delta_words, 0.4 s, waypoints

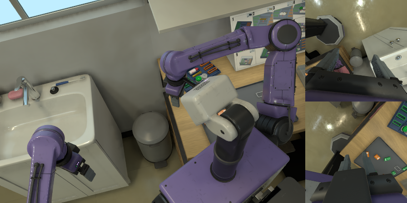R -13 805 557, 0 100 0, 41 0 91, 36. L -348 746 269, 0 100 0, -91 0 41, 93. Base. Camera 1827, -12 82 56, 99 14 0

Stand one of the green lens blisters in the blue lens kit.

R right 0 L right 0 B500500453
